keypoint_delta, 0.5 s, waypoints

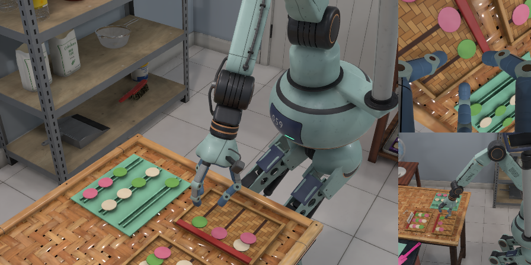R 15 773 830, -23 93 -30, -97 -19 16, 51, tips 0 -34 147, 29 17 147, -29 17 146. Base. Camera 853, 0 58 81, 100 0 0

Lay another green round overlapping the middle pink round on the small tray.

R423507577504502502496501505t500500500i500500500m500500500 B500500500
